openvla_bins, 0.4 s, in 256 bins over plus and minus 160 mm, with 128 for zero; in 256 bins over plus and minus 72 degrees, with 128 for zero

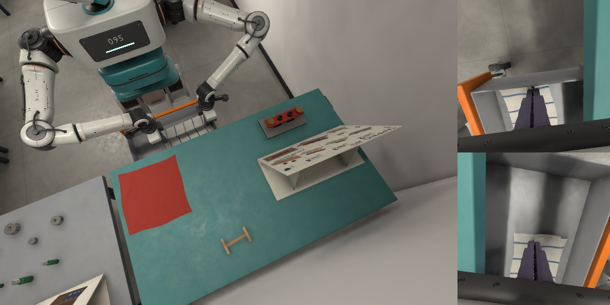R -318 -60 1074, 8 28 96, -41 -87 29, 3. L -109 -149 1102, -8 34 94, 41 87 -29, 3. Base. Camera 1758, -2 -35 -94

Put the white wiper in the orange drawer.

136 150 141 125 129 127 5 136 151 141 125 129 128 5 128 128 128
